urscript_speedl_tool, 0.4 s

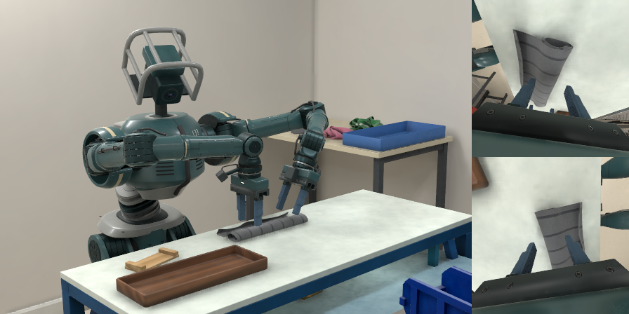R 29 569 1830, 0 100 0, -64 0 77, 58. L 142 567 1922, -36 88 -30, 63 0 -77, 58. Base. Camera 622, 0 21 98, 100 2 0

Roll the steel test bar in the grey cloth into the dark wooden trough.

speedl(in_tool([0.000, -0.001, 0.056, 0.00, 0.00, 0.00]), a=5) # right
rq_move(137) # right
speedl(in_tool([0.027, -0.010, 0.046, 0.01, 0.00, 0.02]), a=5) # left
rq_move(137) # left
set_base([0.000, 0.000, 0.000])
